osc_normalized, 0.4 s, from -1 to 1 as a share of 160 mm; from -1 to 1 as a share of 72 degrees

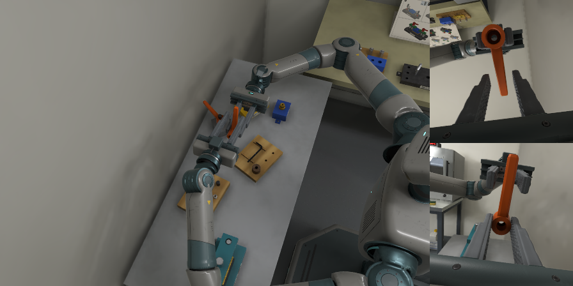R 599 -93 314, 3 100 4, 100 -3 0, 31. L 600 -93 384, -3 -99 -16, 100 -3 0, 40. Camera 345 535 1370, 24 -46 -86, -93 -37 -6

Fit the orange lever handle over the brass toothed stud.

[-0.067, -0.481, -0.058, -0.125, -0.235, 0.013, 1.00, -0.047, 0.507, -0.001, 0.129, -0.050, -0.013, 0.38]
